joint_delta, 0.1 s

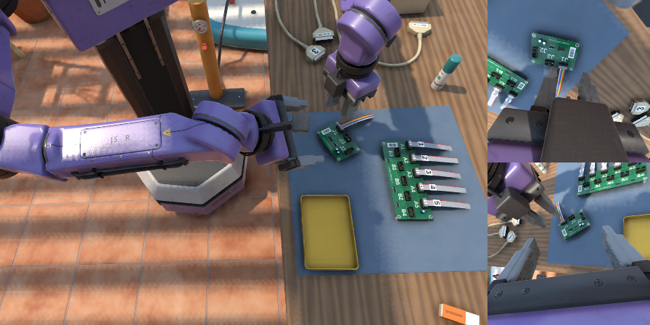R joints 75 28 100 86 88 53 -23, 567 71 952, 14 77 -62, 86 -41 -32, 94. L joints 63 39 120 92 24 127 80, 545 195 895, 0 -1 -100, -99 16 0, 34. Torso joints 725. Camera 763 -191 1454, -39 24 -89, 62 78 -6

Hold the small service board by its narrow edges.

R383454526457533376289500 L504501494491502496484500
